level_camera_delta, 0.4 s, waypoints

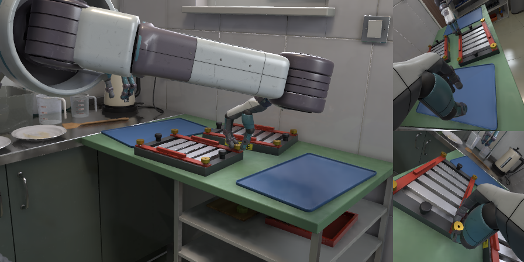R 151 419 1348, -1 100 0, -81 -1 59, 17, tips 21 38 153, 30 77 154, 6 75 153. L -304 313 1631, 0 100 0, -94 0 35, 35, tips 21 -30 154, 30 -85 154, 5 -86 154. Base. Camera 477, 1 27 96, 100 -2 0

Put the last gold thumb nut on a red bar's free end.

R501501499500567500485t503517495i499487496m500497499 L500500500500500500499i500501500m500501500 B500500500
